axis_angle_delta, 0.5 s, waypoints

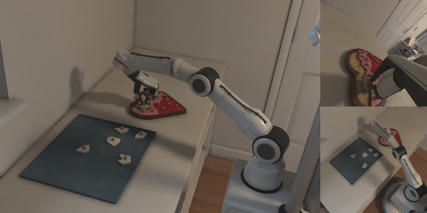R 690 -298 833, 2 -2 -100, -70 -71 0, 2, tips 22 47 177, 23 78 178, 9 63 92, -14 60 81, -31 59 74. Base. Camera 158 1271 1775, 24 -83 -50, -95 -31 7

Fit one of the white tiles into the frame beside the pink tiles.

position: 0.0 0.2 0.1; gripper: 0.0; thumb: 0.1 0.7 -0.2; index: 0.1 -0.7 -0.2; middle: 0.0 -0.1 0.0; ring: 0.0 0.0 0.0; little: 0.1 0.0 0.0
base: 0.0 0.0 0.0
